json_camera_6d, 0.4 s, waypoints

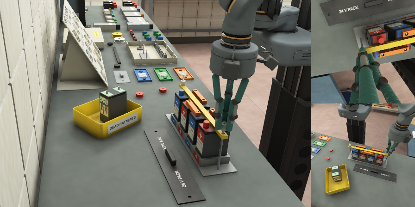R 166 49 859, -3 89 45, -71 -34 62, 14. Camera 561, 4 -89 -45
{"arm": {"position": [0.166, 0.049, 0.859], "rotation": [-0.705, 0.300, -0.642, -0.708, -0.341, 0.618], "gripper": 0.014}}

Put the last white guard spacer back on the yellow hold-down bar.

{"arm": {"position": [0.167, 0.050, 0.860], "rotation": [-0.705, 0.298, -0.643, -0.708, -0.339, 0.619], "gripper": 0.009}}
